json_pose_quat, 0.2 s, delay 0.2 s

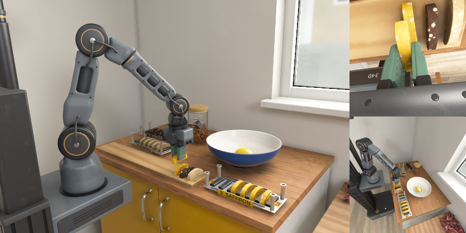R 335 -192 981, 0 0 -100, 0 -100 0, 14. Base. Camera -378 -805 1362, 73 64 -24, 65 -76 -3
{"arm": {"position": [0.335, -0.192, 0.981], "rotation": [0.000, -1.000, 0.001, 0.002], "gripper": 0.014}, "base": [0.000, 0.000, 0.000]}

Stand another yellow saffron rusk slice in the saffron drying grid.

{"arm": {"position": [0.343, -0.285, 0.993], "rotation": [0.002, -1.000, 0.006, 0.002], "gripper": 0.012}}
